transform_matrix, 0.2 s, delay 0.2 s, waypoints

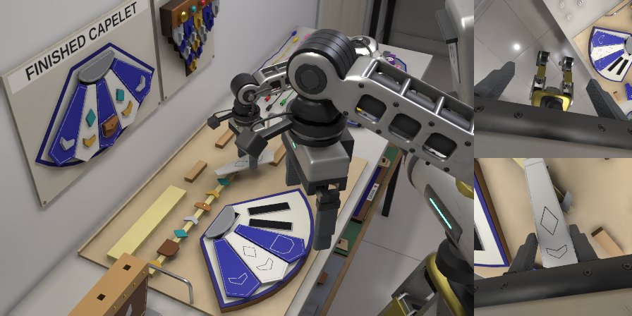R 330 -507 893, -3 3 -100, 30 -95 -4, 49. L 393 95 1299, 0 0 -100, 0 -100 0, 110. Base. Camera 587 583 1800, -16 -76 -63, -98 21 0
right matrix: 0.955 0.296 -0.026 0.330 0.297 -0.954 0.029 -0.507 -0.016 -0.035 -0.999 0.893; gripper: 0.049
left matrix: 1.000 0.001 0.000 0.393 0.001 -1.000 0.000 0.095 0.000 0.000 -1.000 1.299; gripper: 0.110
base: 0.000 0.000 0.000

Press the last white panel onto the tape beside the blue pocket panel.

right matrix: 0.996 -0.092 -0.007 0.312 -0.091 -0.993 0.068 -0.379 -0.013 -0.068 -0.998 0.892; gripper: 0.046
left matrix: 1.000 0.001 0.001 0.393 0.001 -1.000 0.000 0.094 0.001 0.000 -1.000 1.299
